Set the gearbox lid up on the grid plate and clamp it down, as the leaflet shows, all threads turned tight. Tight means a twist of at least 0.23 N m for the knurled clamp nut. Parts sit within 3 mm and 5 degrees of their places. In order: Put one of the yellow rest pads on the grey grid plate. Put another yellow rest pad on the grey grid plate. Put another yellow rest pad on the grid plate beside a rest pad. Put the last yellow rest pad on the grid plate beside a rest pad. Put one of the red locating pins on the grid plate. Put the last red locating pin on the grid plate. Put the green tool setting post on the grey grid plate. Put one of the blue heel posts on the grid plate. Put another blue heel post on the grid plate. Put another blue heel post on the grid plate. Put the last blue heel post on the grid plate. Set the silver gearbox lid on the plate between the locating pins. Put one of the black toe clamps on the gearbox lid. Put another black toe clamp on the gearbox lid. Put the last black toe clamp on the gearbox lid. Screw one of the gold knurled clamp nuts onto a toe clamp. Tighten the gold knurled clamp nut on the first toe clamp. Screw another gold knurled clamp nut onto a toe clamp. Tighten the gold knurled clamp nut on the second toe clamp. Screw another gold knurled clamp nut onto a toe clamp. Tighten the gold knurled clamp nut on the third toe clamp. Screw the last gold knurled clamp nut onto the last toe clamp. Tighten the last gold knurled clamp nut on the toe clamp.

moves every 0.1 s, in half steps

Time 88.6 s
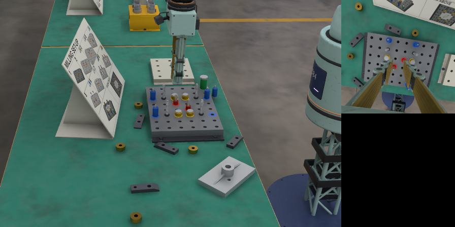C530 R511690638498600499487501599034e566501653

R579498567
R579506567
R578514569
R578520569
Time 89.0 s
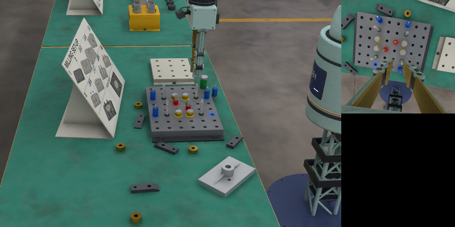C530 R529691653499600499487501599034e571495662

R575526565504502498500
R573536561
R560544549502502497500
R542546536
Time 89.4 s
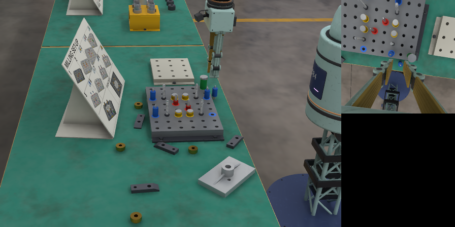C530 R544698666498600499488501599034e567497669

R526542520502502497500
R510534506
R503522499
R500510500
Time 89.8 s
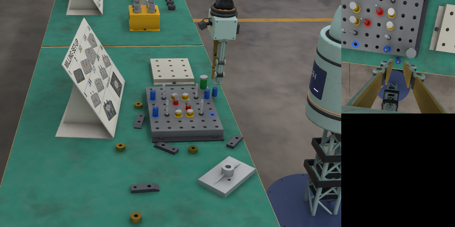C530 R547705669499600500489500599034e560503670

hold
hold
R500506500
R500516500
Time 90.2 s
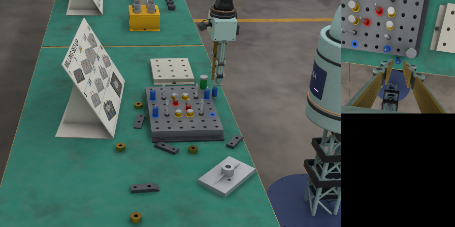C530 R547707669500600500489500599034e559504670

R502530501
R502542501
R500546500
R500544500
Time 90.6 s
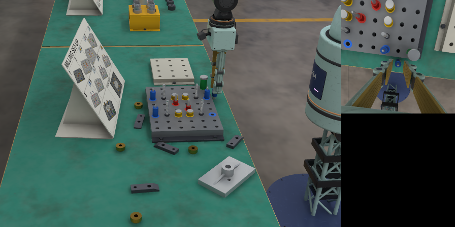C530 R548716669500600500489500599034e551512669

R500532500
R500520500
R500508500
hold
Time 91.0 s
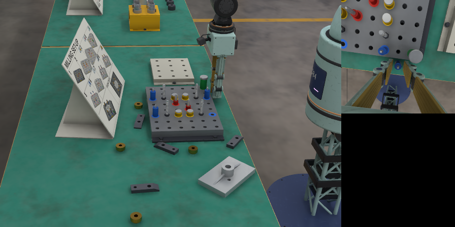C530 R548720669500600500489500599034e547517669

hold
R500500500500500500466
hold
hold
hold
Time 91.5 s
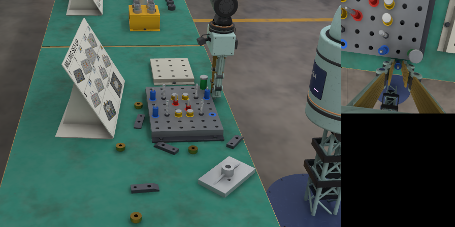C530 R548720669500600500489500599019e547517669

hold
hold
hold
hold
R500490500
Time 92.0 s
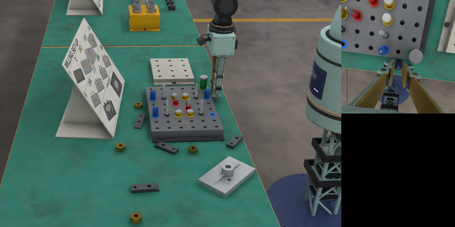C530 R548720669500600500489500599018e547517669

R501478498
R501460498
R500444496
R498442483
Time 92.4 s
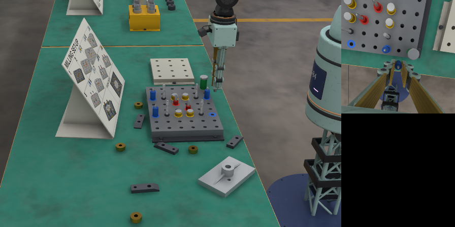C530 R548710668499600500489500599018e554509669

R496450467
R492462447
R492474430501498498500
R489488412
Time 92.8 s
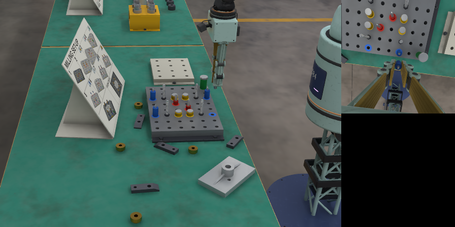C530 R546702655500600501488499599018e564501661

R488502405
R489514403497500501500
R490522406
R492526419
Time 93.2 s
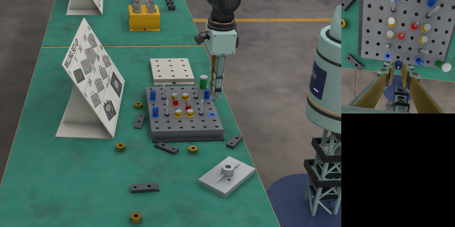C530 R543705635501600502488498599018e565504643

R494526436
R496522459495502501500
R500516477
R500508493
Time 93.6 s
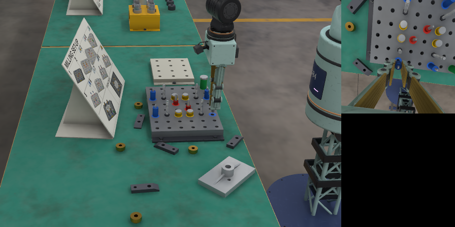C530 R543710627500600500489500599018e563509635

R498502499
hold
hold
R502508501
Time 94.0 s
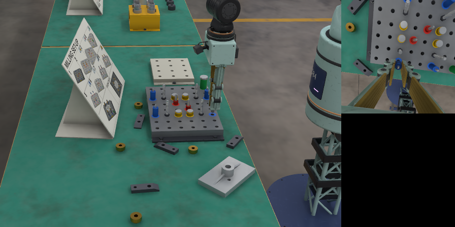C530 R542710627500600500489500599018e563509636

R502514501
R500516500
R500514500
R500514500
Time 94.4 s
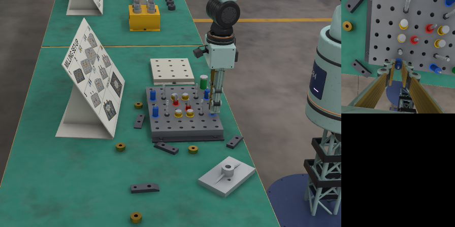C530 R543714627500600500489500599018e560512635

R502514501
R500512500
R500508500
R500504500
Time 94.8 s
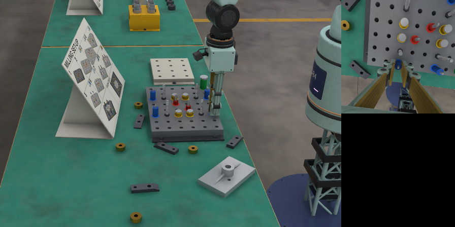C530 R543716627500600500489500599018e558514634

hold
hold
R500502500501500498512
hold
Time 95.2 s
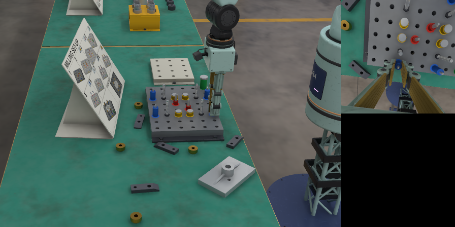C530 R542716627500600500489500599019e558514634

hold
hold
hold
hold
R500494500
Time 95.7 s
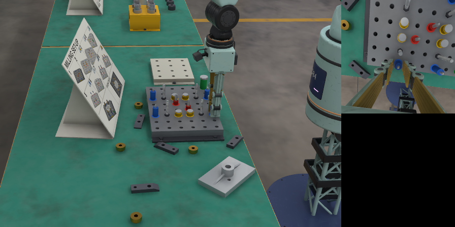C530 R543716627501600500489500599031e558515634

R500484500
R502466501
R500448500
R500440496500498500540
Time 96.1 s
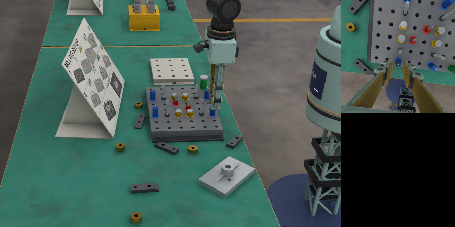C530 R543707627500600500489500599031e564508636

R501446487500496500540
R503456467500490500540
R503464444501484498540
R504476426501478498540
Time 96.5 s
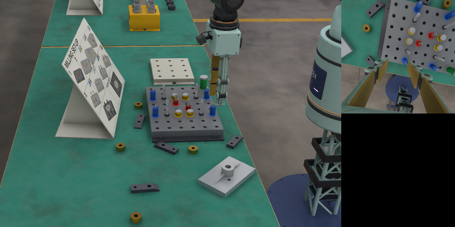C530 R543698618500600500479500598071e573500634

R504488414501474498540
R505498408500472500538
R506506406498474499500
R507510409498474499500
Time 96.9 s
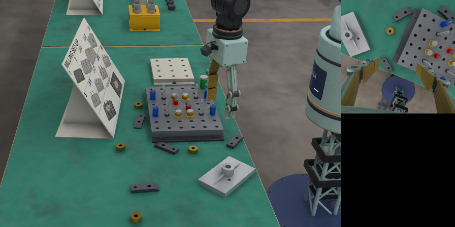C530 R544697598500600502460498592116e579502622

R505512408496474500500
R507516405496474500500
R505518408496476500500
R506520406496476500500
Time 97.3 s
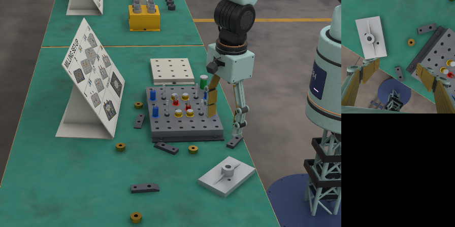C530 R545701577500600502443499582116e582507608

R505524408496476500500
R507526409496478500500
R507528409496478500500
R506526415496480500500
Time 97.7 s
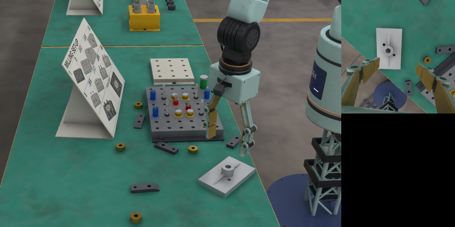C530 R547706557501600502429499571116e583515595

R504526426497484501500
R502524445495488501500
R503520467495492501500
R502512485496496500500
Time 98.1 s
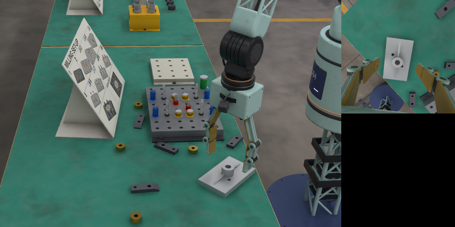C530 R547711547500600501423499564116e584522587

hold
hold
hold
hold
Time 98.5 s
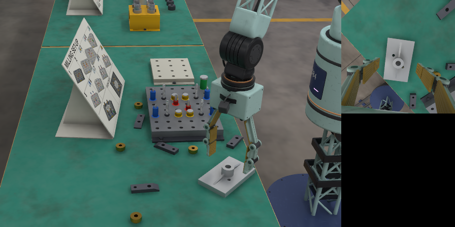C530 R547711546500600500423500564116e584522587

R498508499
R498516499
R498528499
R500538500
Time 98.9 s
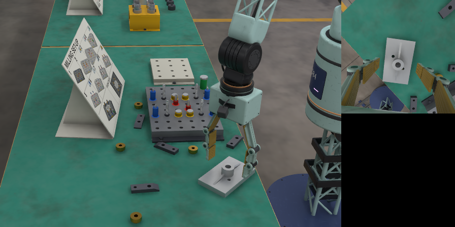C530 R547716546501600500423500564116e582525585

R500542500
R500542500
R500530500
R500520500
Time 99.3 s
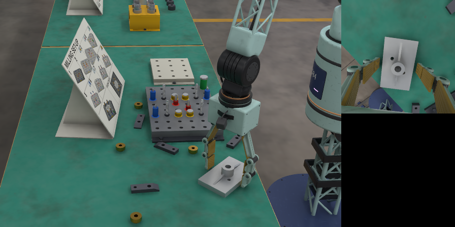C530 R547724546501600500423500564116e579531582

hold
hold
hold
R500500500500500500460
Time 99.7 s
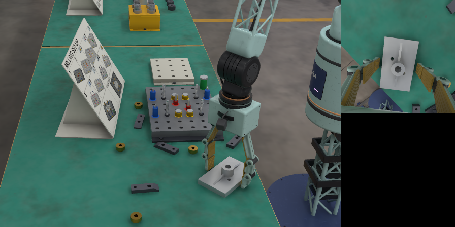C530 R547724546500600500423500564116e579532582

R500500500500500500460
R500500500500500500460
R500500500500500500460
R499500502500500500460
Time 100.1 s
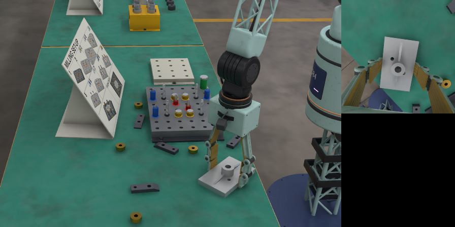C530 R547724546501600500423500564095e579532582

R500500500499500502490
R500500500499500502490
R500500500500500500490
hold
hold
